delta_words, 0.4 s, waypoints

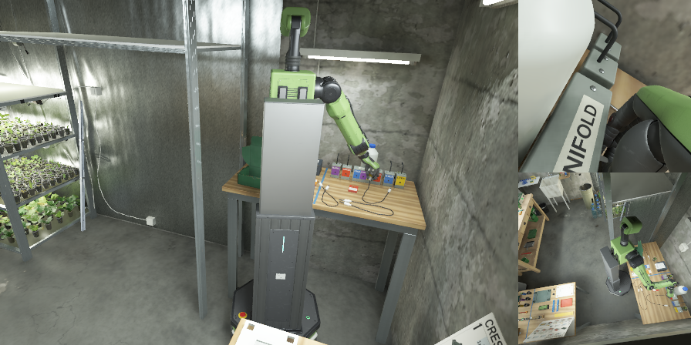R 700 759 1712, 0 100 2, 89 1 -45, 7, tips 14 36 124, 23 58 126, 7 58 126, -10 43 55. Base. Camera 1688, 2 40 92, 100 -4 0

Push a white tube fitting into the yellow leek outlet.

R right 1 down 1 near 7 tipright 1 close 7t507543475i495475488m497475485r500500500 B500500501
